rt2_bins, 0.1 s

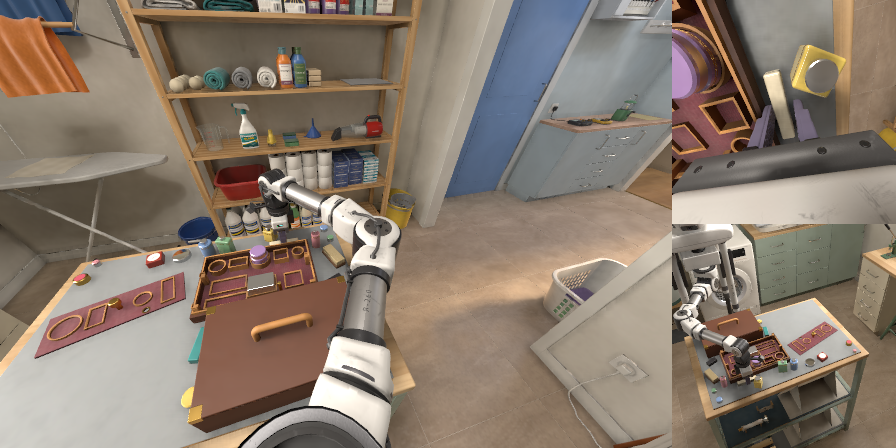R 861 5 35, 0 1 -100, 100 -2 0, 27. Base. Camera 253 -22 568, 76 -20 -62, -26 -97 0

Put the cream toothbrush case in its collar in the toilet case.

0 128 128 128 128 128 128 192 128 128 128
